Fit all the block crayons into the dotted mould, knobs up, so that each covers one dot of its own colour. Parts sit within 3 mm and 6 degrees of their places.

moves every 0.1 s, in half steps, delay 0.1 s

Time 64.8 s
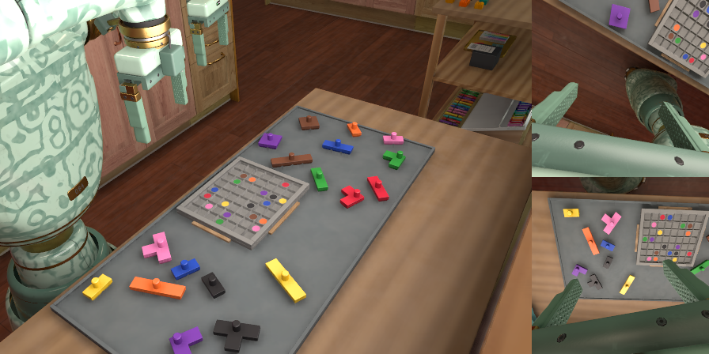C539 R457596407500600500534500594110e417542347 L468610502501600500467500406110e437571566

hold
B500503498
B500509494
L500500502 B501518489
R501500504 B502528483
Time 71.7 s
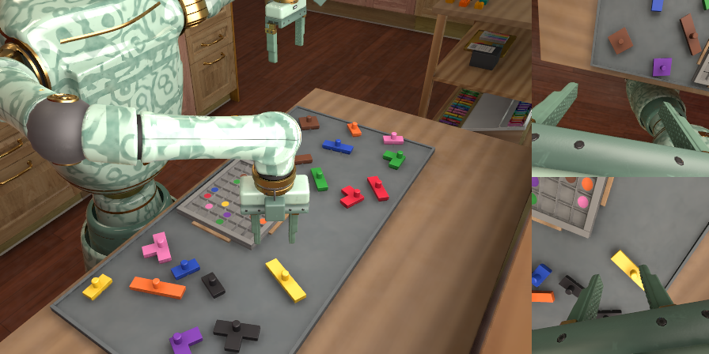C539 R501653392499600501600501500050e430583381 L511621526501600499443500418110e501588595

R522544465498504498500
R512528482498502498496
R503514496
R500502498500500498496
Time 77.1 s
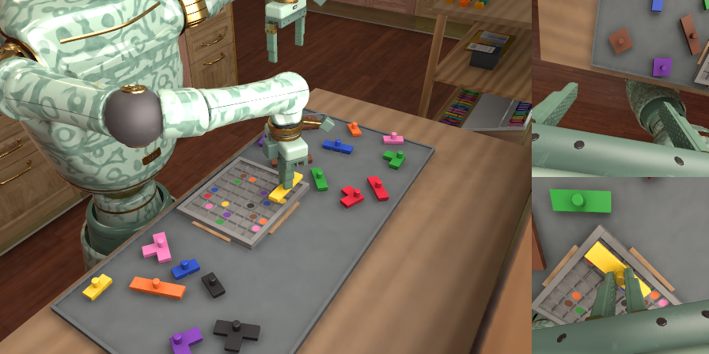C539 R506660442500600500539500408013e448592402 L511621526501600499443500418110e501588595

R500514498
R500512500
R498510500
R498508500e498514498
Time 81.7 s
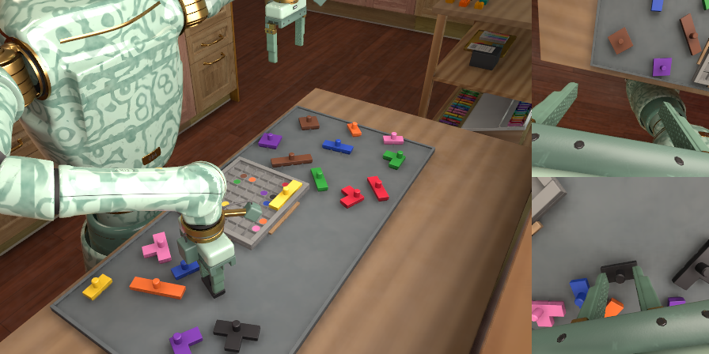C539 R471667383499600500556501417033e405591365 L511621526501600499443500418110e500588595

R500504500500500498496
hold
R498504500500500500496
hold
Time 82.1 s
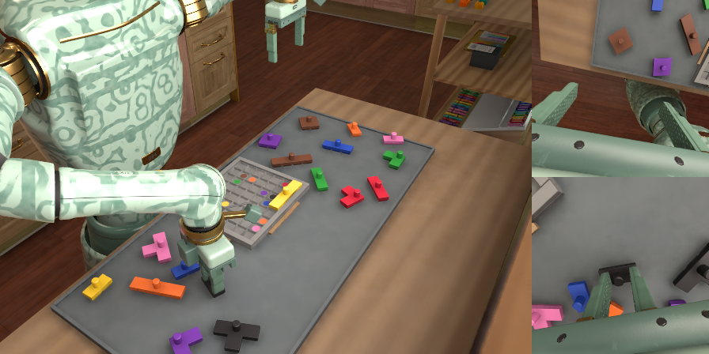C539 R472667383501600500556500417025e405591365 L511621526501600499443500418110e500588595

R498504500500500502496
hold
R498504500500500500496
hold
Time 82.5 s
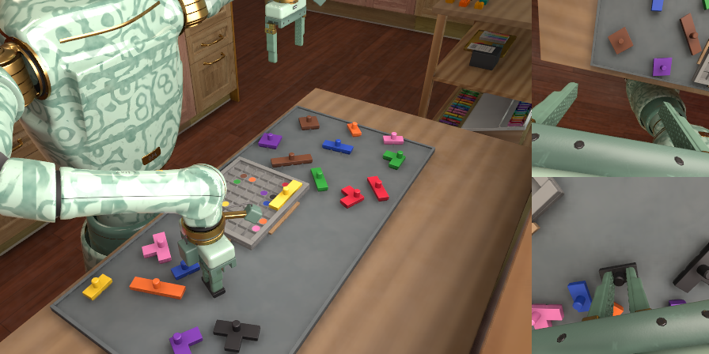C539 R472667383500600500556500417017e405591365 L511621526501600499443500418110e500588595

R498504500500500500496
hold
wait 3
R498492500
R500478502
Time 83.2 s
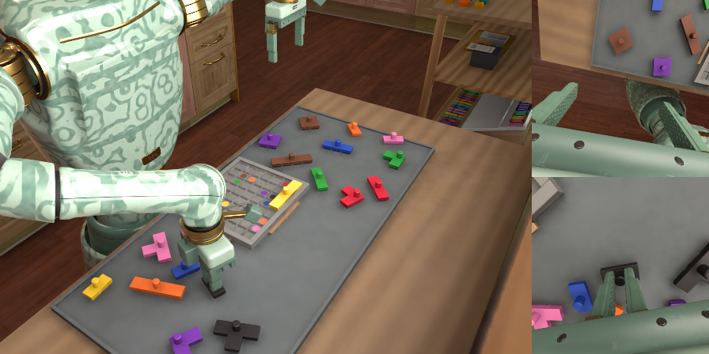C539 R471667383500600500556500417013e405591365 L511621526501600499443500418110e500588595

R503458508500502500500
R508446517500508500500
R520446544500524500500
R533452570500538502500
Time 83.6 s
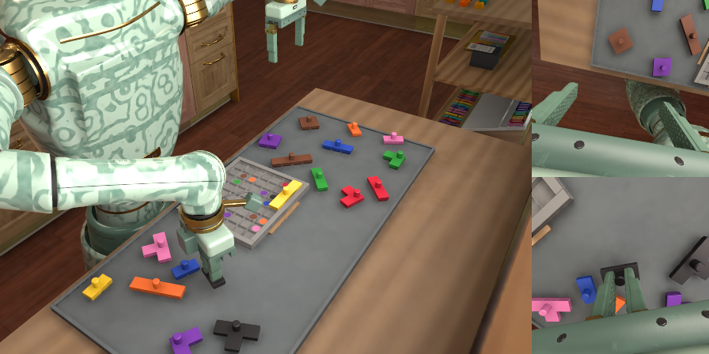C539 R472660385500600500554499416013e405588365 L511621526501600499443500418110e500588595

R544470591500548502500
R547484601500552500500
R548496605500554500497
R550498605500556500500
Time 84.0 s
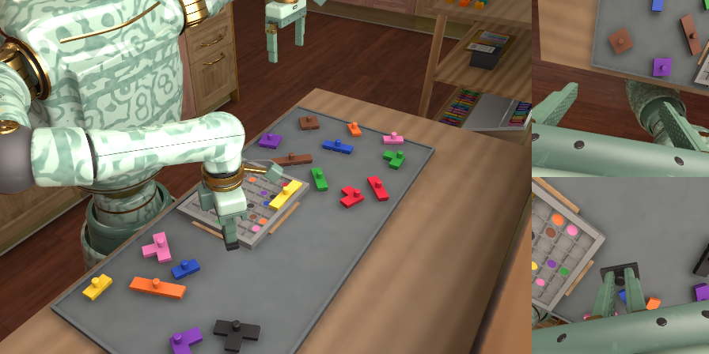C539 R480654402500600500525500403013e417586370 L511621526501600500443500418110e500588595

R550500605500556498497
R550500605500556498500
R547502603500556498500
R547504601502554500500
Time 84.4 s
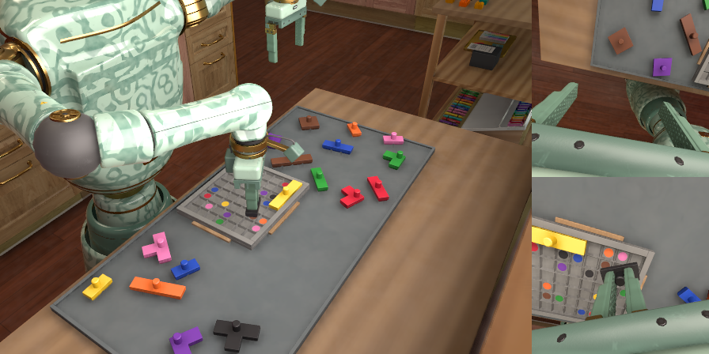C539 R491654423500600499486499401012e432589382 L511621526501600500443500418110e501588594

R544510591502548500500
R536516578500542498500
R523516552500528498500
R511512527500514498500
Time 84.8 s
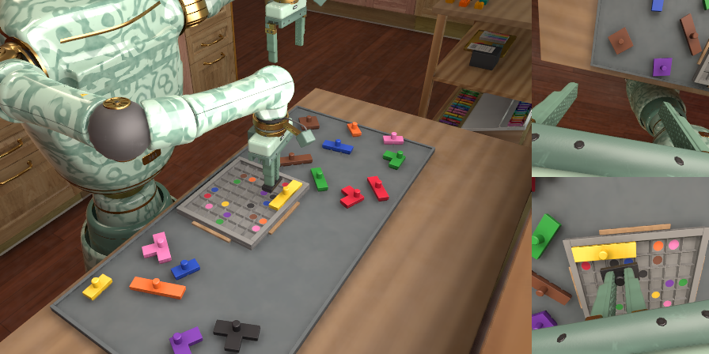C539 R500656442499600500452500412012e444593397 L511621526501600500443500418110e501588594

R503506510500506500500
hold
hold
hold
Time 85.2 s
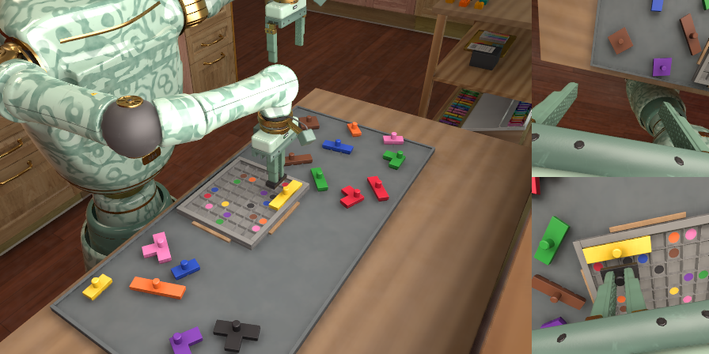C539 R501657446499600500446500416012e446595400 L511621526501600499443500418110e500588595

hold
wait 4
R498508500
R496518502
R496524502
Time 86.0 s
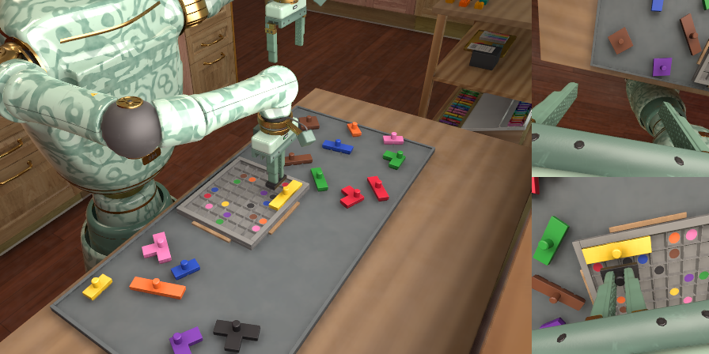C539 R501659446500600500446500416012e446595400 L511621526501600499443500418110e500588595

R498522502
R498518500
R498514500
R500512500
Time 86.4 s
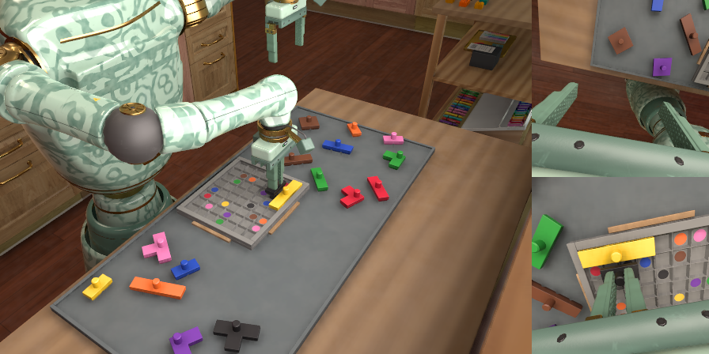C539 R501663446500600500446500416012e446598400 L511621526501600499443500418110e500588595

R502510500
R500508500
R500506500
hold
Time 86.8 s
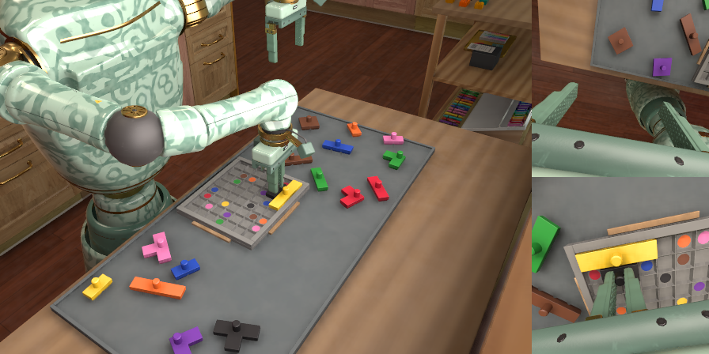C539 R501665446500600500446500416012e446599401 L511621526501600499443500418110e500588595

R500500500
R498500500
hold
R498500500500500500506
hold
R500500500
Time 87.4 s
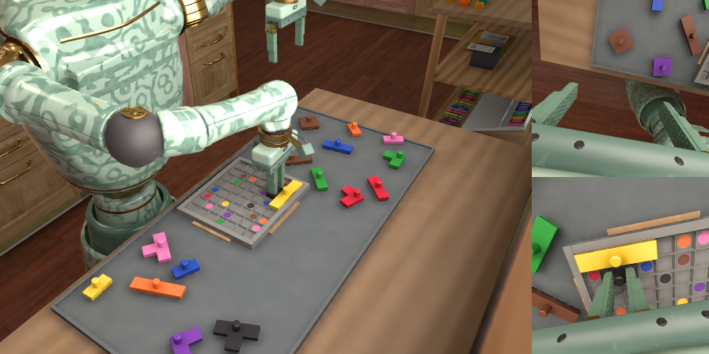C539 R501665446500600500446500416018e446599401 L511621526501600499443500418110e500588595

hold
hold
R500482500
R498464498
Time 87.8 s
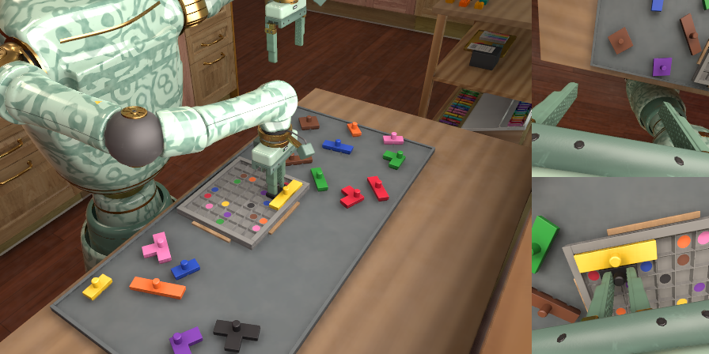C539 R501665446500600500446500416018e446599401 L511621526501600499443500418110e500588595

R491452491500498498500
R481454480500494500516
R464470456500490500500
R447488434500486500500
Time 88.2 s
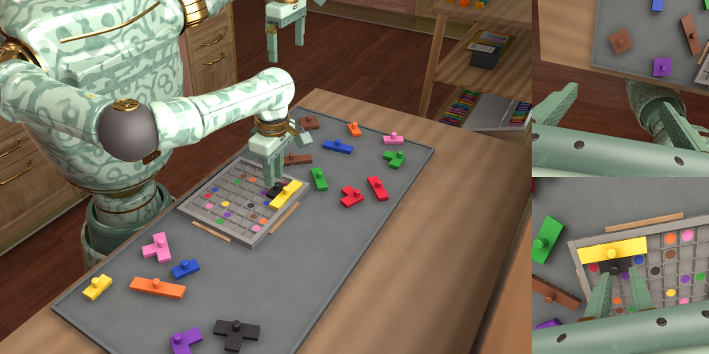C539 R499657444500600500448500415035e445594398 L511621526501600499443500418110e500588595

R433498420500482500500
R431500416500480502500
R429500414500480502500
R429500414500480502500
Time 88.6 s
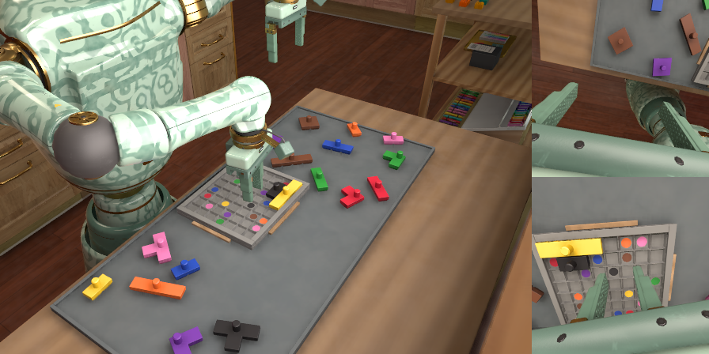C539 R487656429501600500458500409034e433591382 L511621526500600499443500418110e500588595

R429500414500480502500
R429500414500480502500
R431504414500480500500
R431508416500480500500
